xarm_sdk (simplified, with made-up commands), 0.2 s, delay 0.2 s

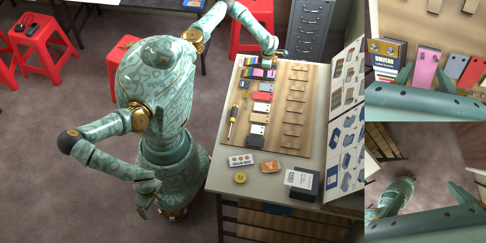R 317 -474 228, 0 0 -100, 0 -100 0, 110. L 364 488 47, 0 0 -100, 29 -96 0, 62. Base. Camera 871 -901 1701, -36 45 -82, 85 51 -9
right.set_servo_cartesian([317.0, -473.6, 228.2, 180.0, 0.0, 0.0])
right.set_gripper_position(850)
left.set_servo_cartesian([364.1, 488.0, 47.1, 180.0, 0.1, 17.1])
left.set_gripper_position(477)
base.move(0.0, 0.0, 0.0)

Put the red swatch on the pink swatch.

right.set_servo_cartesian([317.1, -473.7, 228.1, 180.0, 0.0, 0.0])
left.set_servo_cartesian([374.5, 458.7, 62.2, 180.0, 0.1, 31.1])
base.move(0.0, -0.1, 0.0)
